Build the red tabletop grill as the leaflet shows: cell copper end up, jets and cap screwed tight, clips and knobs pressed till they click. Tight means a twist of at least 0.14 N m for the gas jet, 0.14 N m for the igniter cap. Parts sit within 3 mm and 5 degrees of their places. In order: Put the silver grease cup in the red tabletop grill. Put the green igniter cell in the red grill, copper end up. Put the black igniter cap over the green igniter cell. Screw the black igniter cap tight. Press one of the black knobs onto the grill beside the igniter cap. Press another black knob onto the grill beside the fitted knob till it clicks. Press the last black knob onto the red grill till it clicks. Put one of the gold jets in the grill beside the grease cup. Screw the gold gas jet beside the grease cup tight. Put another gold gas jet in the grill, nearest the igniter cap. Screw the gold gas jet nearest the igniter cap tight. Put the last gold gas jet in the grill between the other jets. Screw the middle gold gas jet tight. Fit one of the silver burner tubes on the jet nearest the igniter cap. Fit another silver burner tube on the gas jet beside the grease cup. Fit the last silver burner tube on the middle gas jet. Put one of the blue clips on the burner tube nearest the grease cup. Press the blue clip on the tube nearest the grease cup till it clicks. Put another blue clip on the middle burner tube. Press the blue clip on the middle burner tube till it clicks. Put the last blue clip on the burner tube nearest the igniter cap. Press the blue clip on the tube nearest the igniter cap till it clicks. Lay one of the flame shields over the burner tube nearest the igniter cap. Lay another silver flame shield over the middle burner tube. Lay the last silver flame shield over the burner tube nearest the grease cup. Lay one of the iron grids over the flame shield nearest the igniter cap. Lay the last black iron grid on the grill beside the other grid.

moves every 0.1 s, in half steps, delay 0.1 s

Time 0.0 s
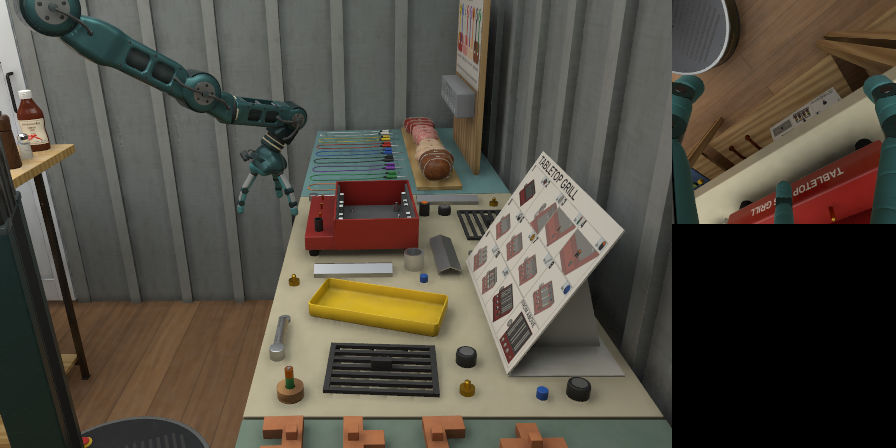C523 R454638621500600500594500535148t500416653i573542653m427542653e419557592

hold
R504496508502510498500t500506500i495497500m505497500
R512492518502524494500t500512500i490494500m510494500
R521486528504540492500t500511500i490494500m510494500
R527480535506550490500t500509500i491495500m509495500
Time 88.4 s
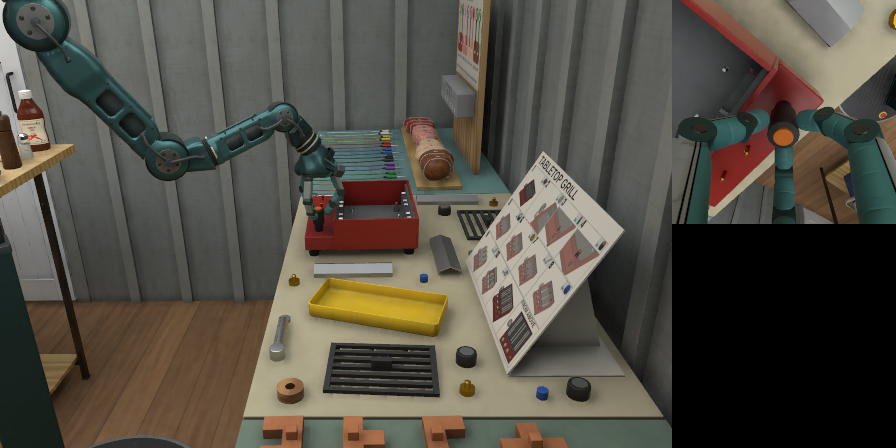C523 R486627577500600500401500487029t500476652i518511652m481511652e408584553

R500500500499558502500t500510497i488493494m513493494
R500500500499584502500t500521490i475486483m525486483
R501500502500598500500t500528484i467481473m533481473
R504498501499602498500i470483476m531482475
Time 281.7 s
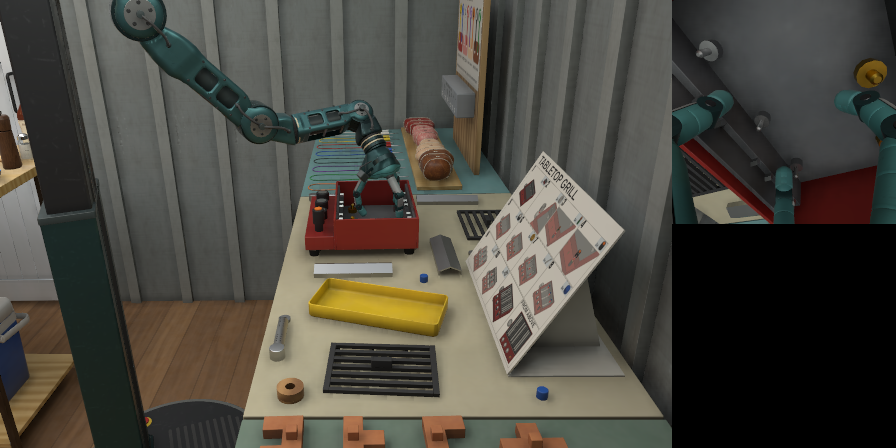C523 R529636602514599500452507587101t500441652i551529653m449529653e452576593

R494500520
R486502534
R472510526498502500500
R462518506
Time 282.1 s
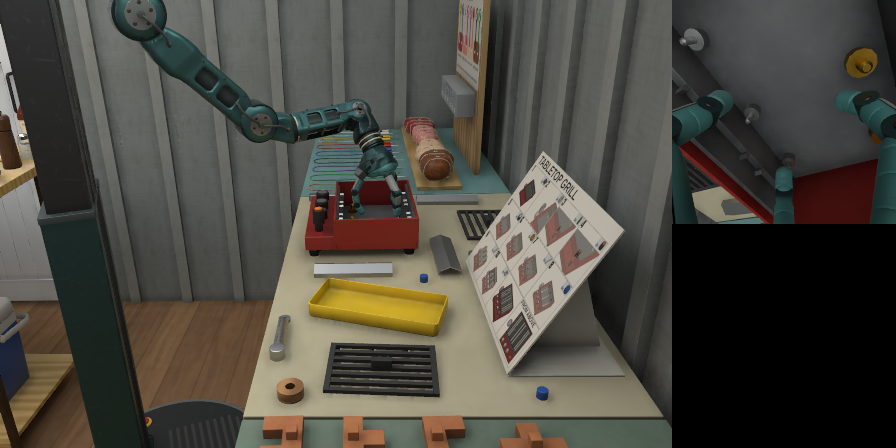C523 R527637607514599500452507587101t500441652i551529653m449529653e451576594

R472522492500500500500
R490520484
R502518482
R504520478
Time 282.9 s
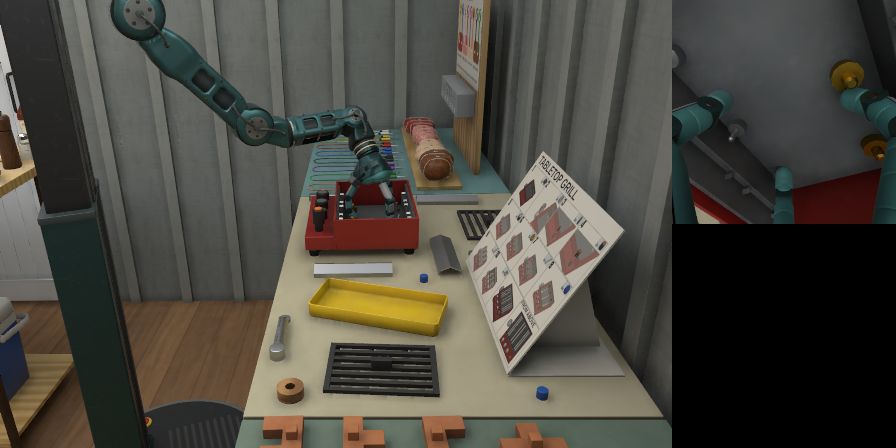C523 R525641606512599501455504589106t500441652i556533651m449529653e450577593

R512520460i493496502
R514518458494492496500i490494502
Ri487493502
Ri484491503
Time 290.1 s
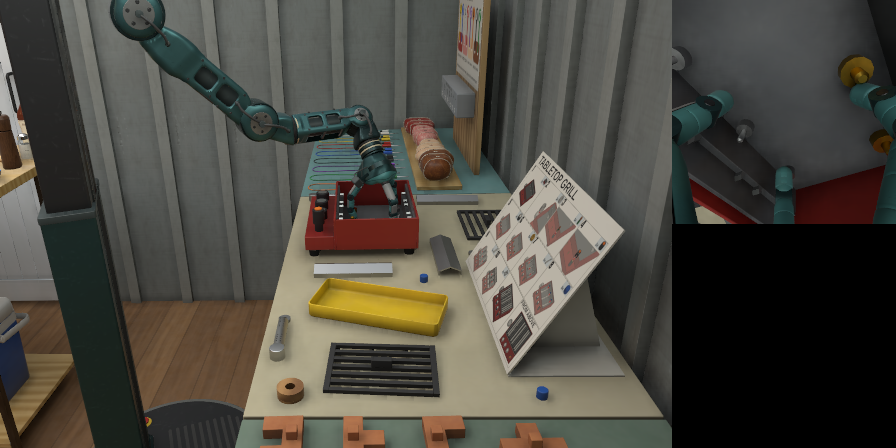C523 R526640605511599502457503590110t500441652i562536651m449530653e453575593

R504522462i478487503
Ri476486503
Ri474485502
Ri472484502
R508522464i470483501
R512522464i469482500
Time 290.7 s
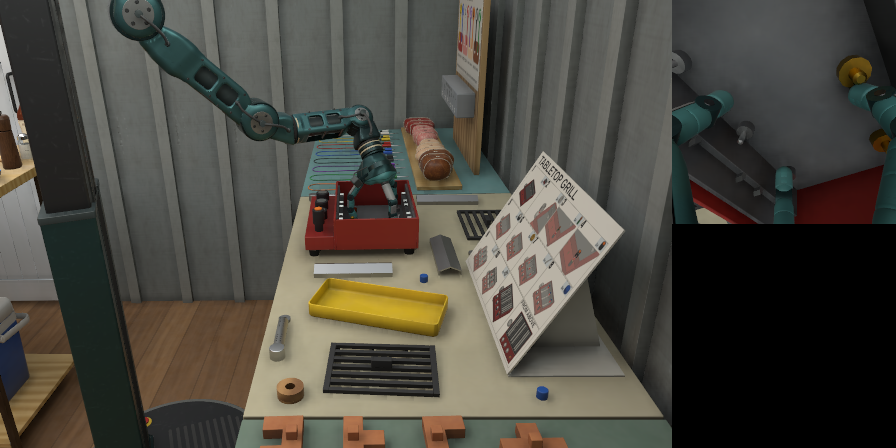C523 R526641605511599502458503591109t500441652i561535651m449530653e453575593

Ri468481500
Ri466480499
Ri464479498
Ri463478498
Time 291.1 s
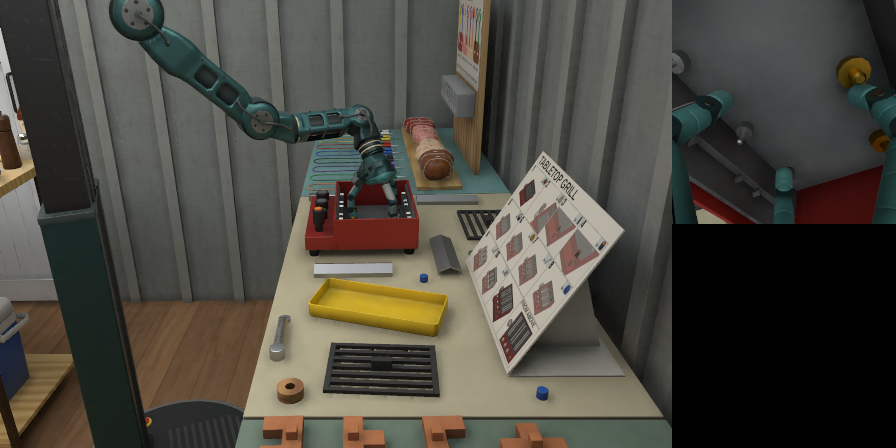C523 R526641605510599502458502591108t500441652i560535652m449530653e454574593

Ri462478497
Ri461477496
R518520464i460477496
R520520464i460477495
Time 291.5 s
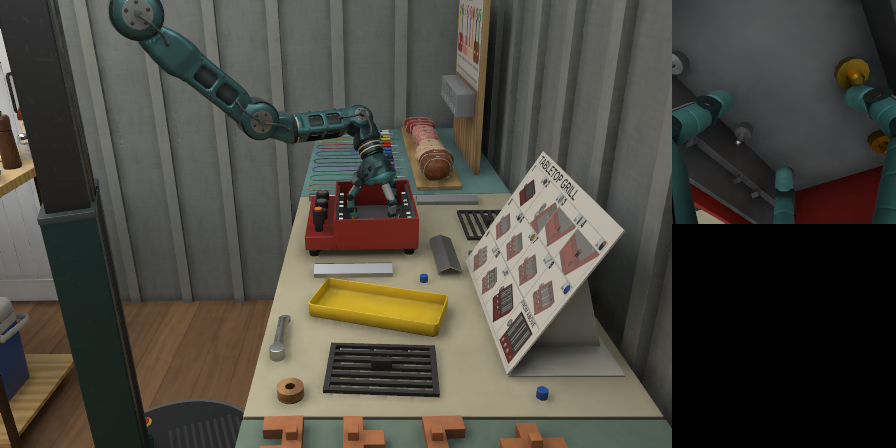C523 R526641605510599502458502591106t500441652i557533651m449530653e453574593

R514512484i498499500
R504500500i522513504
R496498510i527516504
R494500510498496498500i524514502
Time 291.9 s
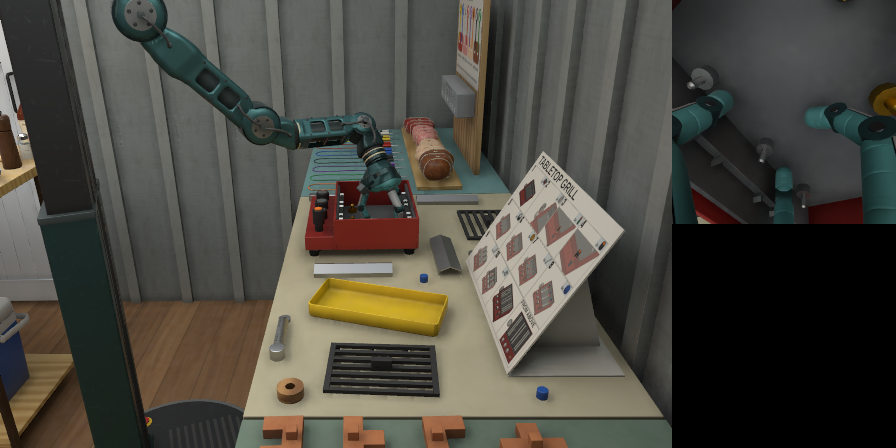C523 R529643599513599500454506589085t500441652i530517650m449530653e452576592

R496506504i521512500
Ri518510499
R500508496t500503500i504502500m501499500
R500496498t500509500i492495501m506496500
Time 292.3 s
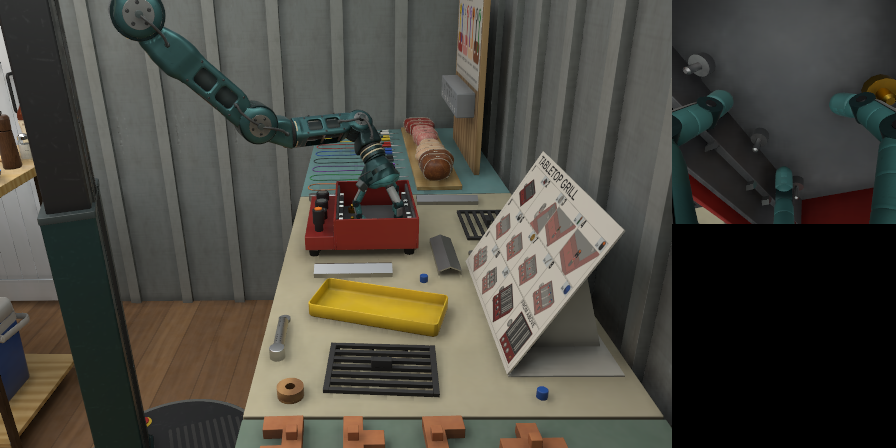C523 R529642601514599499452507587099t500441652i548528652m449530653e452576592

R500476500500502500500t500513500i489494501m510494500
R504456502t500512500i489494501m510494500
R502444500t500511500i490494500m510494500
R502430500t500511500i490494500m510494500
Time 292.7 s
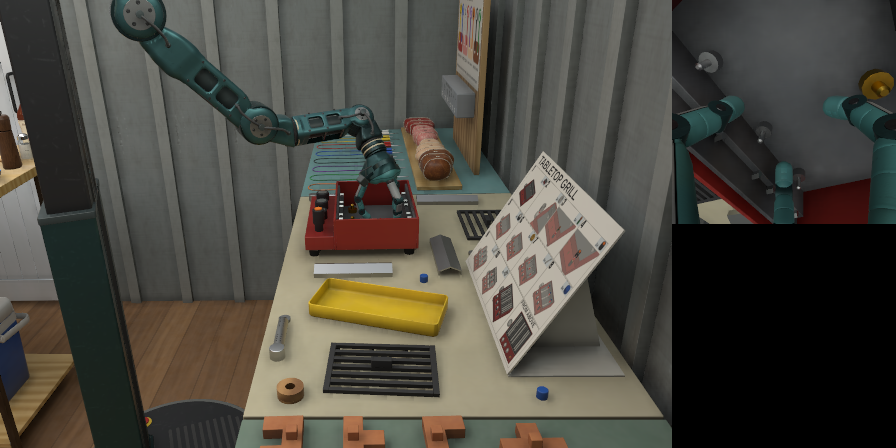C523 R529637601513599499453507588079t500453652i540523652m457525653e452576592

R500416500504504498500t500511500i490494500m510494500
R500422508516518494500t500505500i495497500m509495500
R496444516530536488500t500504500i497498500m505497500
R496462528540546484500i498499500
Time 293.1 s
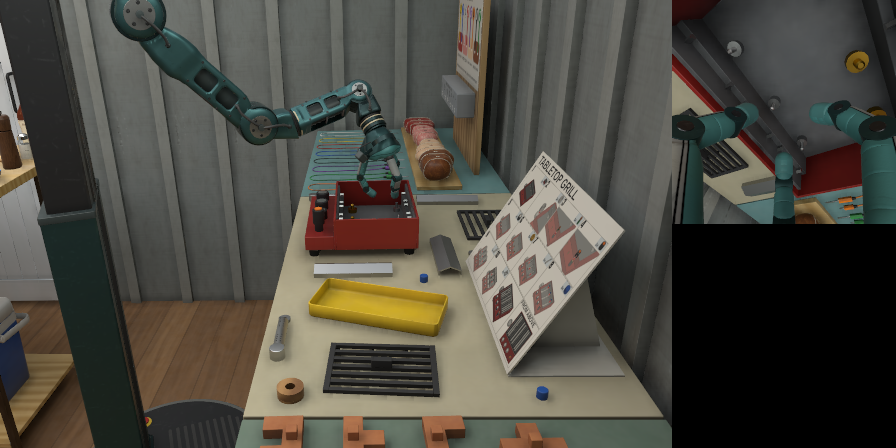C523 R529622601516599503457504590054t500466652i530517653m468518653e452576592

R494472536542548484500t500507499i492495498m506496498
R494478544544548484500t500501500i499500500m501499500
R492484550544548484500
R492486552542550484500
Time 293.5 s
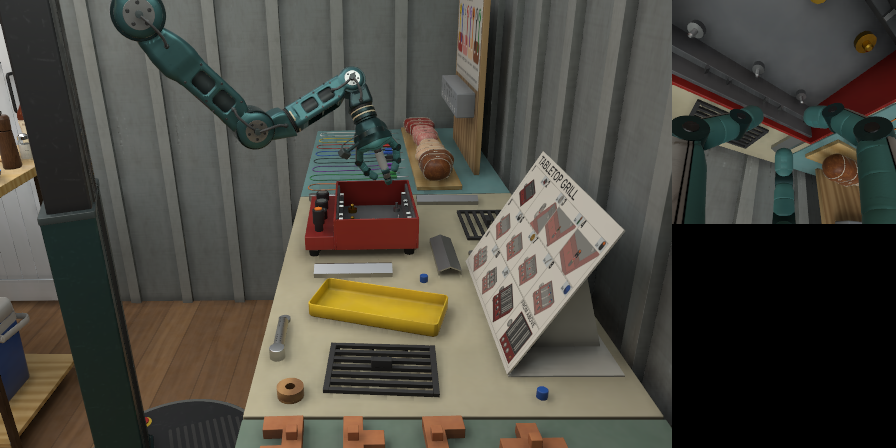C523 R529615609533591524489479597043t500470652i525514652m474515652e449579590

R494486554542550486500
R495486556542550486500t500499500
R493486556542550488500
R493486556542550490500
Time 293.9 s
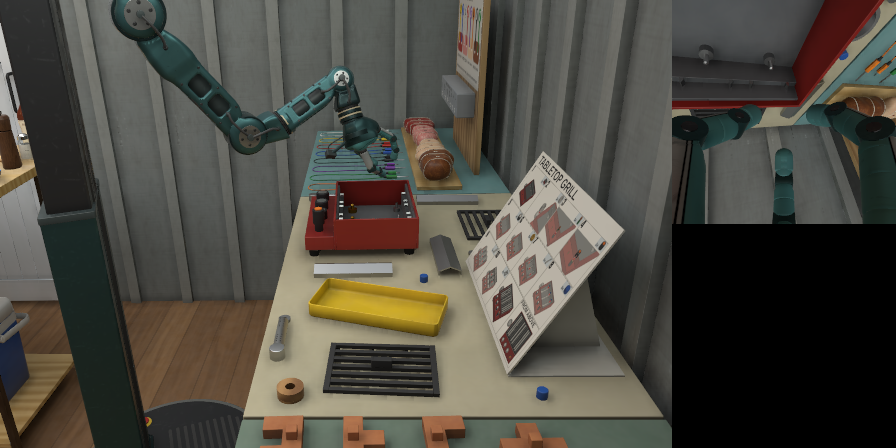C523 R528611620554577534519450585048t500468652i528516652m472516652e444582591

R493488556542552492500
R489492556540552496500
R484492554538552500500
R480494552534554504500
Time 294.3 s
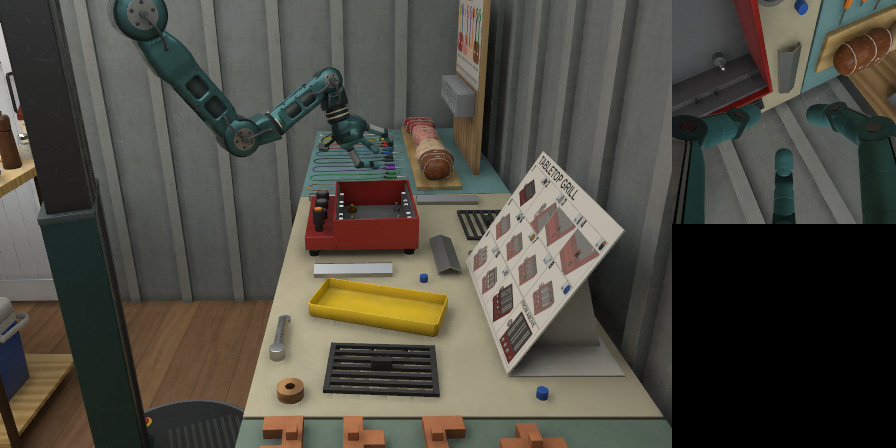C523 R526609632571564531541427555048t500467652i528516652m472516652e440584594

R478498548534554508500
R474506544532554512500
R472514540530556516500
R468520538530556518500
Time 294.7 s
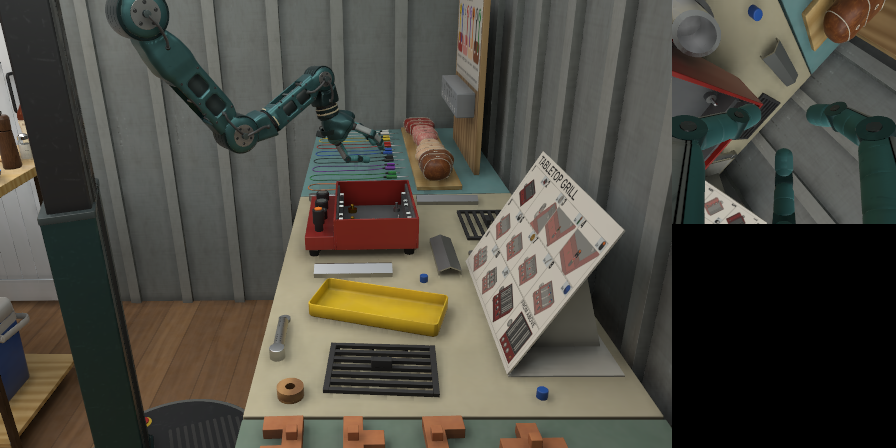C523 R522608642577561517559421516048t500467652i528516652m472516652e438583599

R468524536530556520500
R466524532528558524500
R466524530526558526500
R466522530526556526500
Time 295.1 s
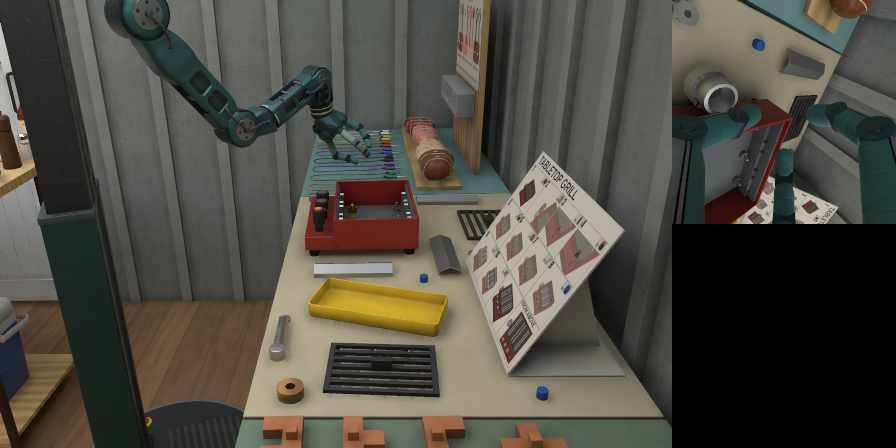C523 R515613650571570499568431473048t500467652i528516652m472516652e438581605

R466522528526556526500
R466522526526556526500
R466522522524556528500
R466524518524556528500
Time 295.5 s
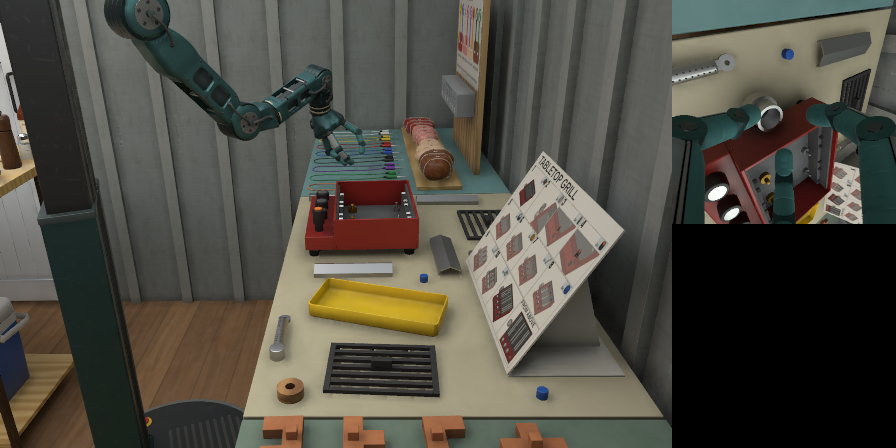C523 R507619656551585487557455432048t500467652i528516652m472516652e440577609

R466524514524556528500
R468530512524554530500
R470532512524554530500
R474536514524554528500
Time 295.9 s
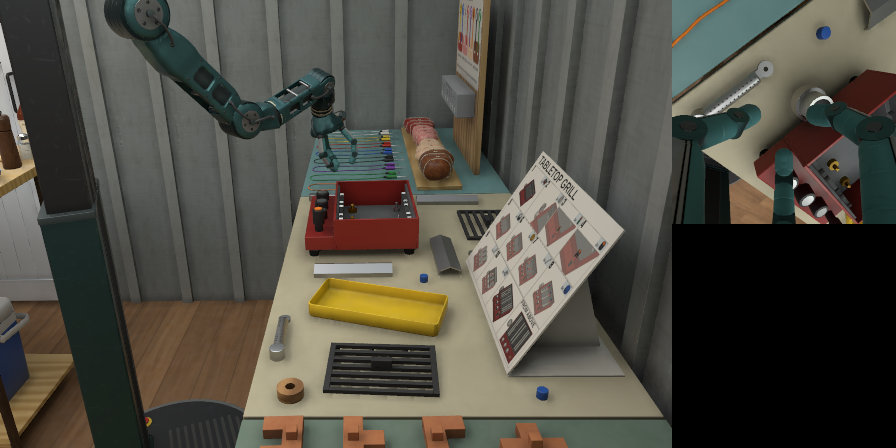C523 R500624659529594486535475410048t500467652i528516652m472516652e441577608

R478540516522550526500
R484542516520544524500
R490542516518536518500
R496540510512524512500
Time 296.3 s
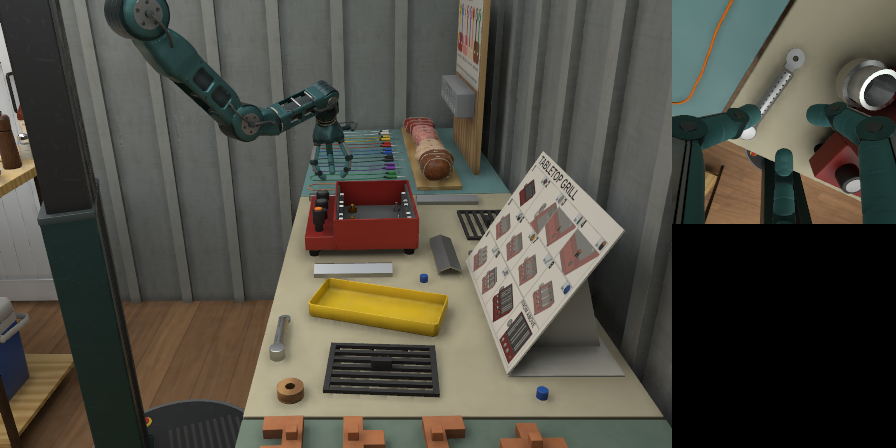C523 R494632663507600494503494400048t500467652i528516652m472516652e441578606

R500536504506512506500
R502522502
R500510500502502500500
hold
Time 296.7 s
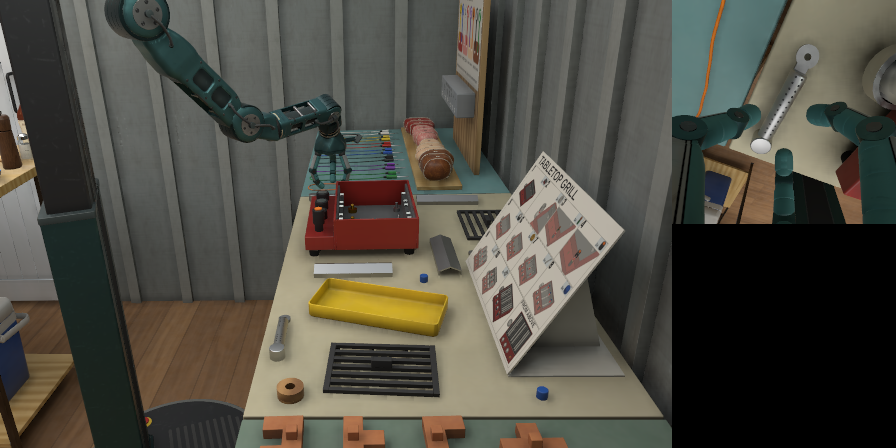C523 R494640664500600500491500400048t500467652i528516652m472516652e441579605

hold
R500520498500492498500
R500542494500488498500
R500544496500490500500
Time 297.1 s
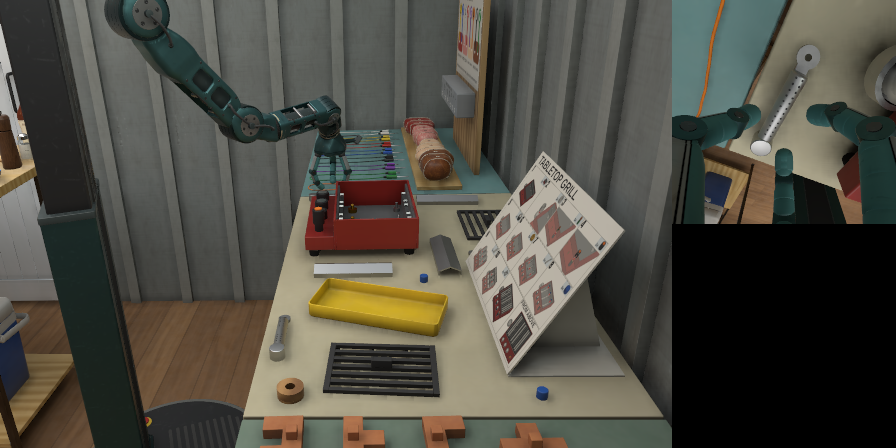C523 R494641664501600500492500400048t500467652i528516652m472516652e441579605

R500534498
R500524500
R500516500
R500508500
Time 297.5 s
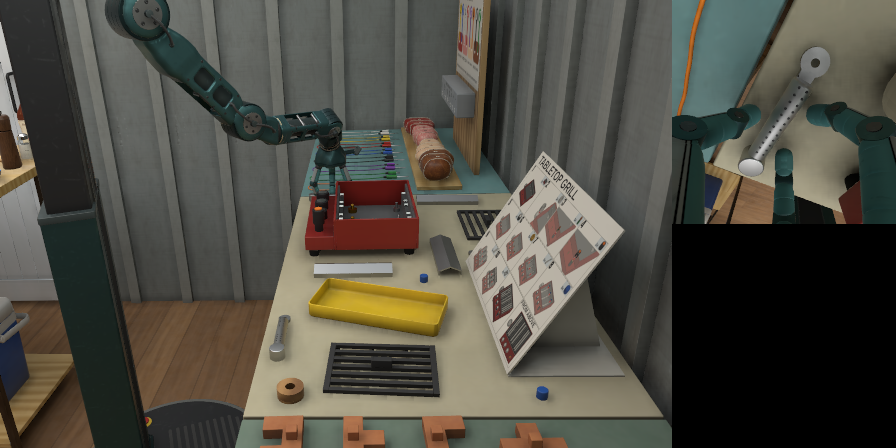C523 R494649663500600500497500400048t500467652i528516652m472516652e443577606

hold
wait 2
Rt500502500i498499500m502499500
Rt500508500i493496500m507496500
Rt500512500i490494500m510494500
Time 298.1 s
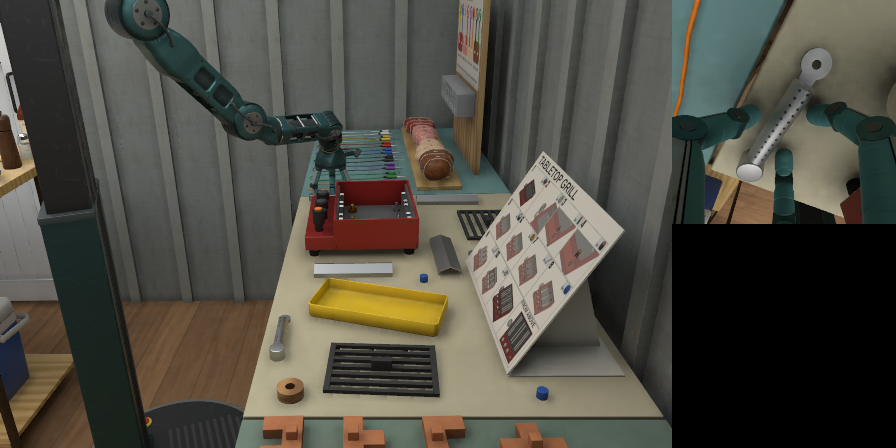C523 R494650663501600500497500400048t500468652i528516652m472516652e443577606

Rt500506500i496497500m504497500
Rt500504499i494497498m506497498
Rt500507497i490494495m510494495
R500496500t500511495i485492493m514492493
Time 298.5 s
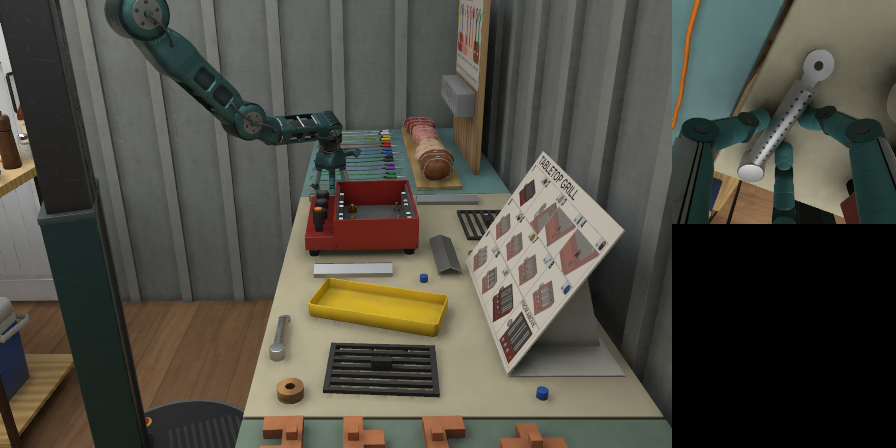C523 R494650663501600500497500400031t500476652i520512652m480512652e443577606

R500478500
R500456500i491495496m509495496
R500430498
R502414492502498500500
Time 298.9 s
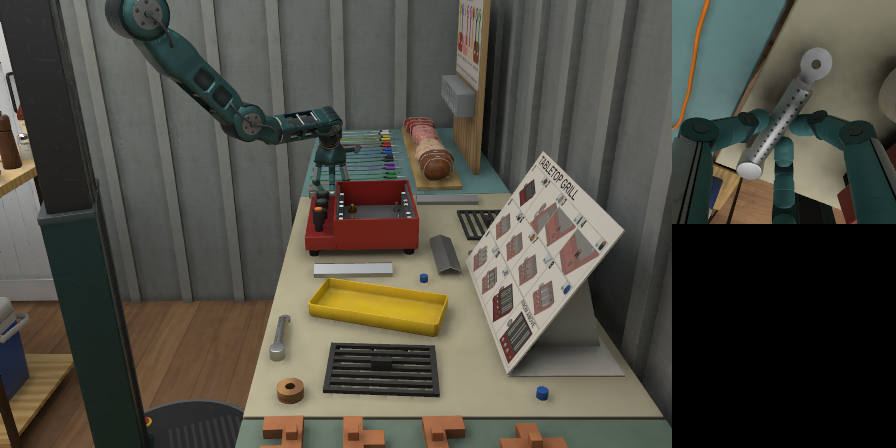C523 R494646664501600500497500400018t500476652i512507649m488507649e442578605

R518408468504496500500
R533412442504496502500
R545426420502496502500
R551438410
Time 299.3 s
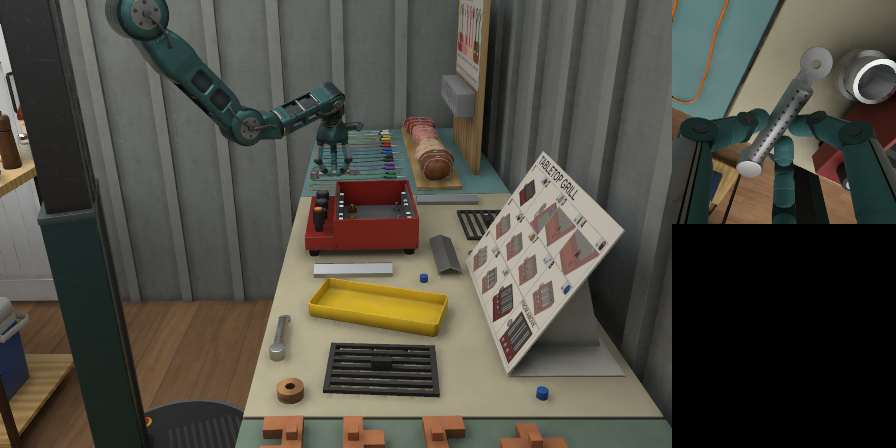C523 R498625655501600503499503400018t500476652i512507649m489507648e444579599

R549454400
R545466392
R537478388
R533488384498500500500
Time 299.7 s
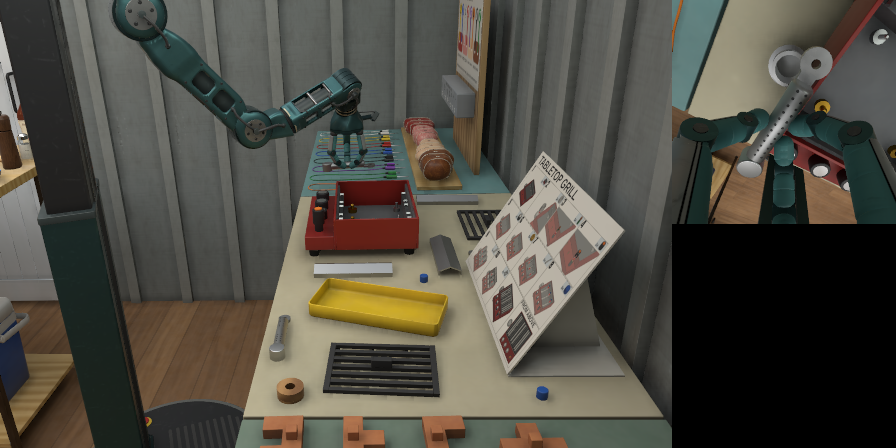C523 R507617637501600503500503400017t500476652i512507649m489507648e448579592

R531494384496500500500
R531496384494502500500
R529496384494502500500
R527498384494502500500
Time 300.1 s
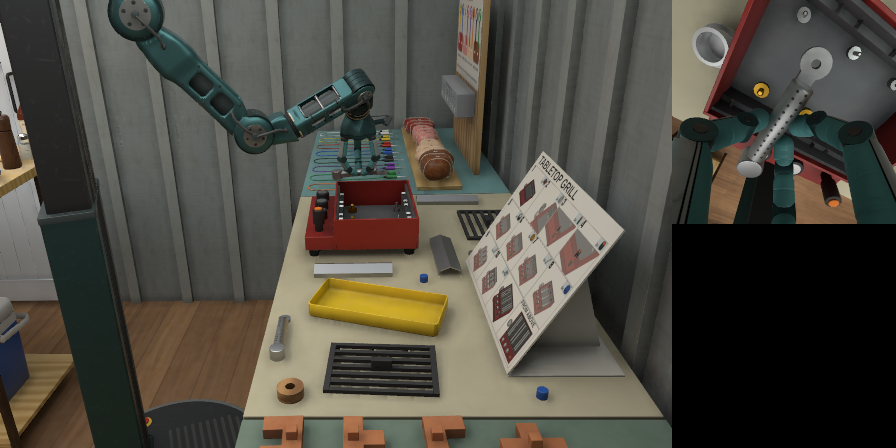C523 R514615610501600501499501400017t500476652i512507649m489507648e452579579

R527504384492500500500
R527512386492500500500
R521530400492502500500
R515546422492502500500
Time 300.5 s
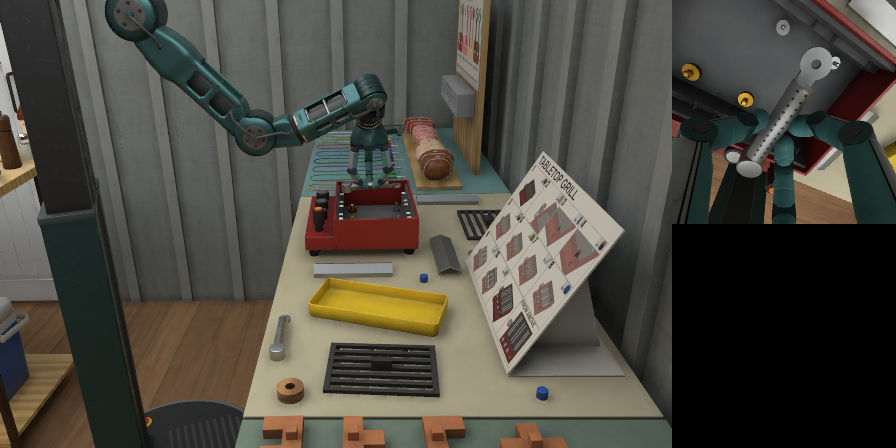C523 R519617588501600497499497400017t500476652i512507649m489507648e455577571

R508560458494500500500
R504564486
R500558500
R500542502
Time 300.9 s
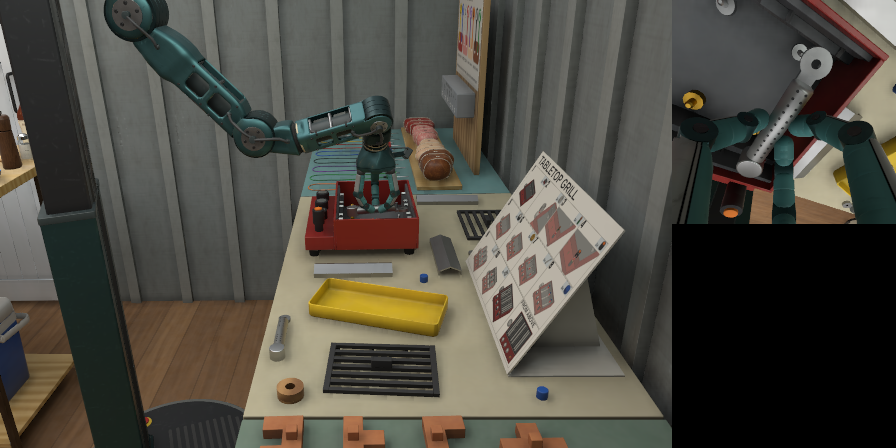C523 R521628577501600494499494400017t500476652i512507649m489506648e455577567

R500522502
hold
hold
hold
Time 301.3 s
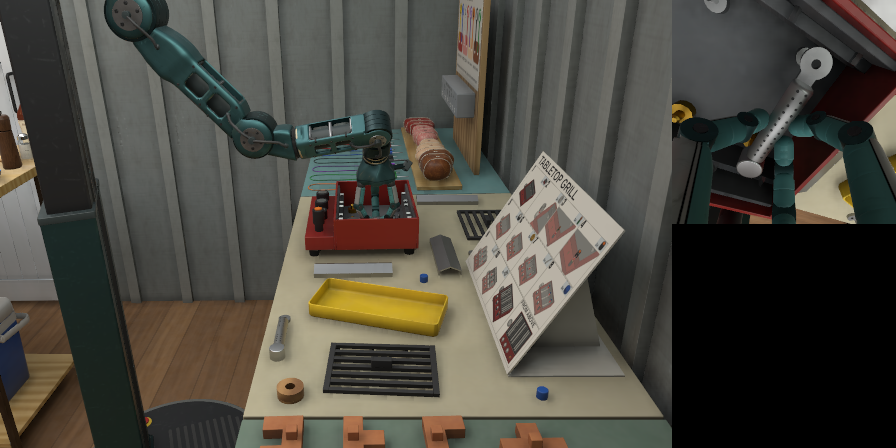C523 R521634577501600493499493400017t500476652i512507649m489506648e455577568

R498502502500502508500
R500508502500504514500
R502514502
R500520502502500504500
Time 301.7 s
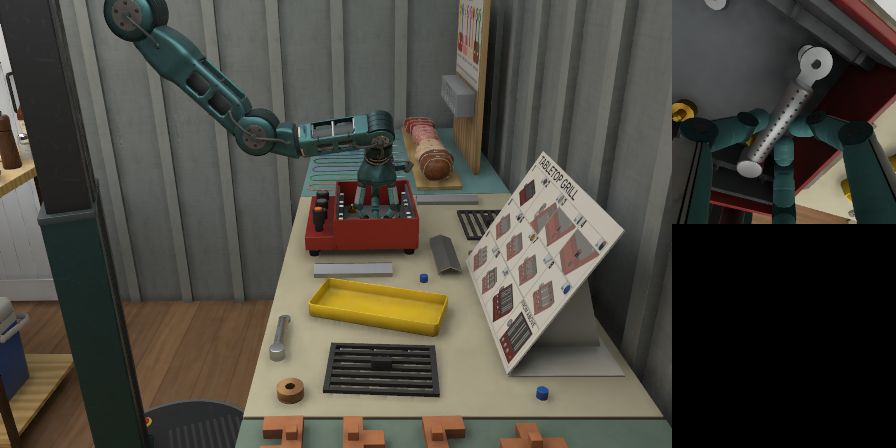C523 R521635578496600493497493400017t500476652i512507649m489506648e457575568

R498522500
R498518500
R500514500
R500510500
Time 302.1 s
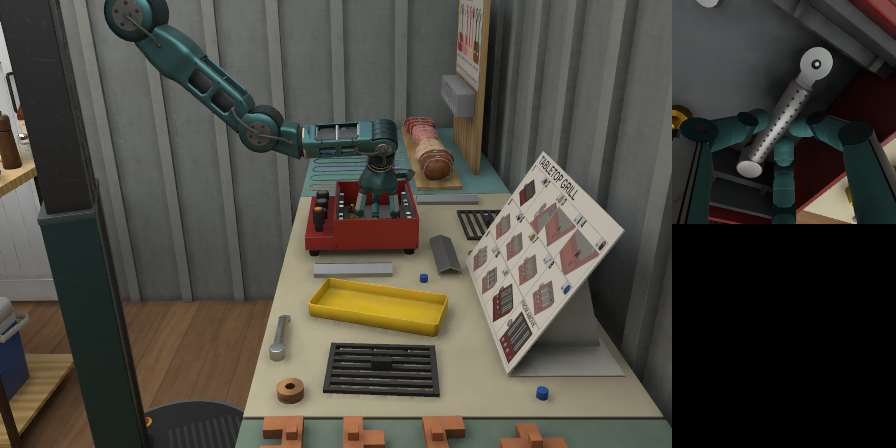C523 R521639578494600494498494400017t500476652i512507649m489506648e459574567

hold
R500502500
hold
hold
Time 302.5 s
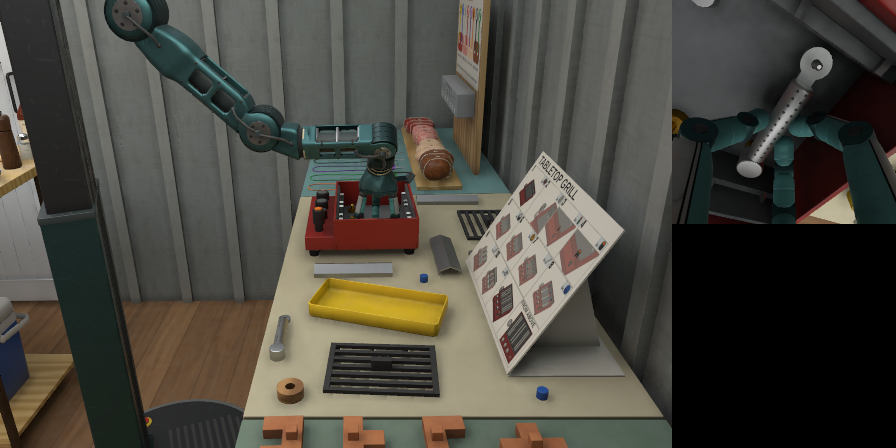C523 R521641578494600494498494400017t500476652i512507649m489506648e459574567

R500500500m505497498
Rt500508497i499499499m501500500
Rt500501499i507504502m493504502
Rt500496500i512507503m487507503
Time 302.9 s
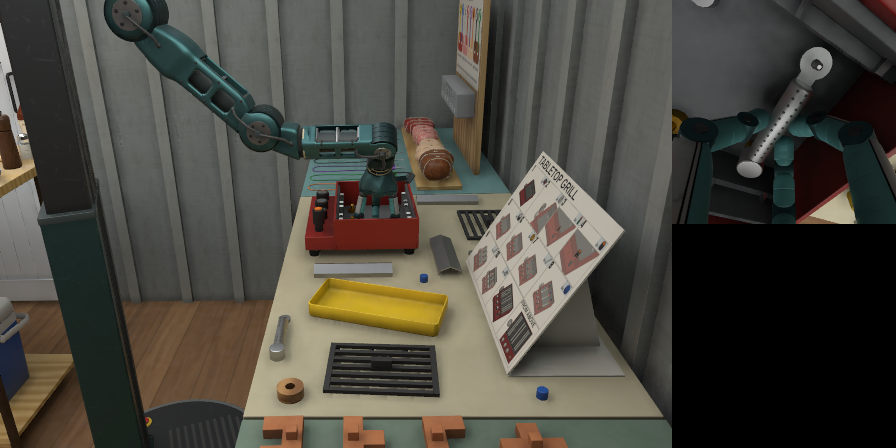C523 R521641578494600494498494400018t500476652i512507649m489507649e459574567

Rt500496500i513507503m487508503
Rt500496500m490506502
Ri504502501m496502501
R500500504
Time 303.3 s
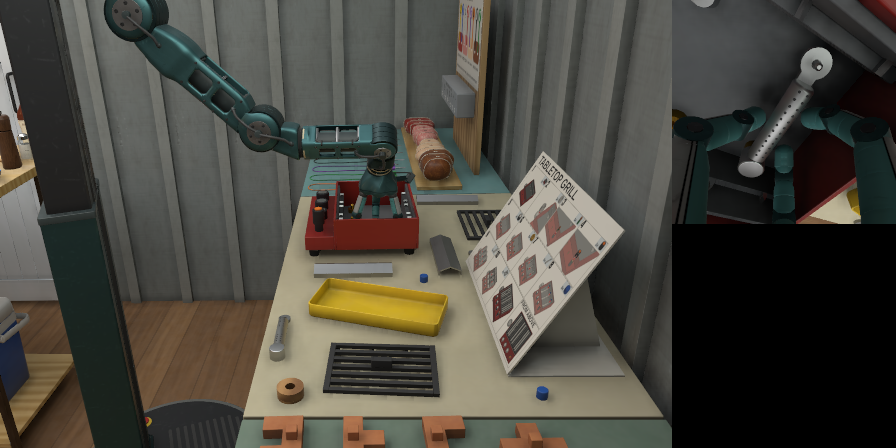C523 R521641578494600494498494400041t500471652i525514652m475514652e459574567

R500496506t500501500
R500476504t500501500
R500452502
R500426500500502500500
